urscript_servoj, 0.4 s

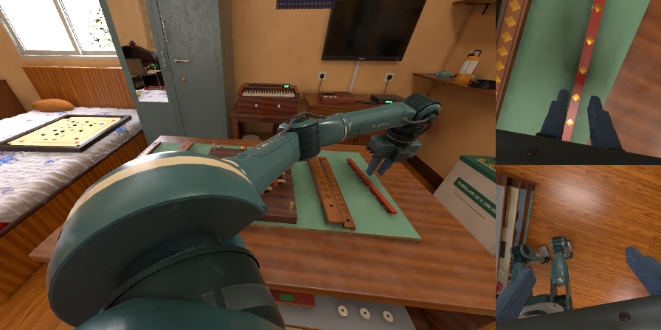R joints -7 130 35 98 -45 103 -151, 350 -329 1141, 0 0 -100, 0 -100 0, 110. L joints 84 32 -70 49 -114 98 81, 627 348 878, 6 15 -99, 92 -39 0, 25. Torso joints 284. Base. Head 66 35. Camera 66 80 1230, 34 75 -57, 91 -41 0
servoj([-0.1203, 2.2766, 0.6051, 1.7169, -0.7897, 1.8063, -2.6301]) # right
rq_move(0) # right
servoj([1.4696, 0.5548, -1.2179, 0.8562, -1.9956, 1.7173, 1.4123]) # left
rq_move(197) # left
set_torso([0.284])
set_base([0.000, 0.000, 0.0000])
set_head([1.1489, 0.6075])

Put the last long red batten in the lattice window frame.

servoj([1.4445, 0.5564, -1.2225, 0.8452, -2.0024, 1.6777, 1.4040]) # left
set_base([0.000, 0.000, -0.0001])
